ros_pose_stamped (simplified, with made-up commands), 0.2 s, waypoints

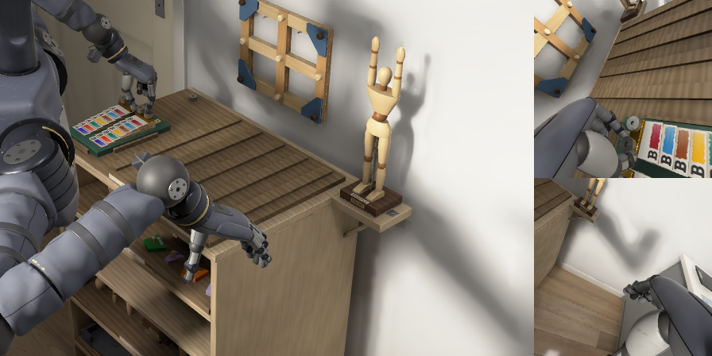R 341 -360 257, 0 0 -100, 94 34 0, 96, tips 15 -12 123, 21 106 124, 4 106 125, -13 107 122, -28 104 102. L 309 545 76, 0 0 -100, -95 32 0, 7, tips 16 -31 124, 17 -61 125, 7 -45 62, -10 -42 56, -22 -42 51. Base. Camera 126 -1453 1109, 21 82 -53, 97 -23 4
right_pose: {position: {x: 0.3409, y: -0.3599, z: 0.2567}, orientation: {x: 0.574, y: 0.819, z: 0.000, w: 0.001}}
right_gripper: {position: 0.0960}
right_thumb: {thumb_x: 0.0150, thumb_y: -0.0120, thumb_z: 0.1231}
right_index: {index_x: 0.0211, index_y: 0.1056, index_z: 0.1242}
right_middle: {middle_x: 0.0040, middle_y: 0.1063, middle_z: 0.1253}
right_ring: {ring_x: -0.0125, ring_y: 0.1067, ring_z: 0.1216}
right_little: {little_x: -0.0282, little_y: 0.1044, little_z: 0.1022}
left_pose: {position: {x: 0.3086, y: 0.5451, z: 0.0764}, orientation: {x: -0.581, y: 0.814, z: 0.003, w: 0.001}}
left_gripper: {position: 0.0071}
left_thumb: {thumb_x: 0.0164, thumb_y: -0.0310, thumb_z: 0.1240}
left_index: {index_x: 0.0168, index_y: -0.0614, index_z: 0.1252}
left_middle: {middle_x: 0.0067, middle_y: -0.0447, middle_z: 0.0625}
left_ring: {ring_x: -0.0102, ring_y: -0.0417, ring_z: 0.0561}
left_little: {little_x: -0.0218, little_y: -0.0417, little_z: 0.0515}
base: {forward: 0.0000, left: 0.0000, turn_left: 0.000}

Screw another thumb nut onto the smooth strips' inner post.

right_pose: {position: {x: 0.3410, y: -0.3597, z: 0.2567}, orientation: {x: 0.574, y: 0.819, z: 0.000, w: 0.001}}
left_pose: {position: {x: 0.3089, y: 0.5453, z: 0.0771}, orientation: {x: -0.589, y: 0.808, z: 0.002, w: 0.000}}
left_gripper: {position: 0.0000}
left_thumb: {thumb_x: 0.0163, thumb_y: -0.0434, thumb_z: 0.1205}
left_index: {index_x: 0.0178, index_y: -0.0489, index_z: 0.1212}
left_middle: {middle_x: 0.0067, middle_y: -0.0448, middle_z: 0.0623}
left_ring: {ring_x: -0.0101, ring_y: -0.0427, ring_z: 0.0562}
left_little: {little_x: -0.0213, little_y: -0.0414, little_z: 0.0516}
base: {forward: -0.0001, left: 0.0000, turn_left: 0.000}
